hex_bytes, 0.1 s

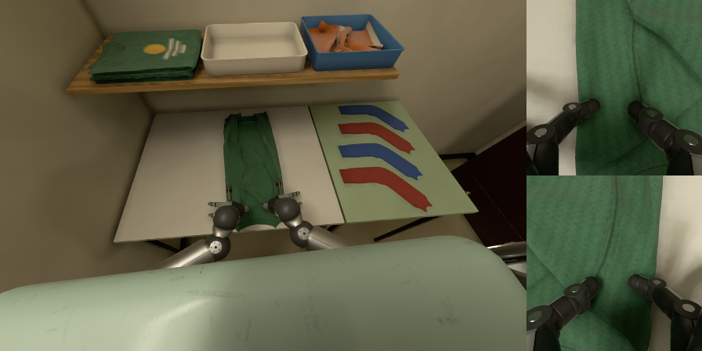R 53 728 307, -9 88 48, 98 -1 19, 28, tips 0 -23 144, 23 101 131, 0 22 146, -23 102 129. L -116 728 283, -3 87 48, 100 1 6, 27, tips 0 23 145, 23 -103 129, 0 -22 147, -23 -102 130. Base. Head -6 59. Camera 1497, 0 85 52, 100 0 0

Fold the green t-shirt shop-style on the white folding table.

7ED7F47F5800800800CF780083F7F38007F28068007BC7EB8007E980A7E78057E5800800800BF8800800800800800800800800800800800800800800800800800
